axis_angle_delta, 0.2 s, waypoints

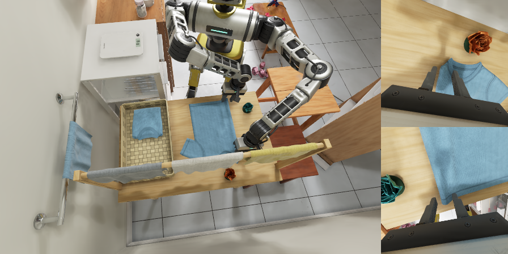R 285 116 30, 6 -15 -99, 36 -92 16, 37. L 563 228 31, 22 -8 -97, 36 -92 16, 37. Base. Camera 838 57 885, -38 -10 -92, -25 97 0

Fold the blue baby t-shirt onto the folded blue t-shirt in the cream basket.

right position: 0.3 -0.8 3.9; rotation: 0.94 0.35 0.00 5.4; gripper: 4.9
left position: 0.3 -0.9 3.9; rotation: 0.92 0.40 -0.01 5.3; gripper: 4.9
base: 0.0 0.0 0.0
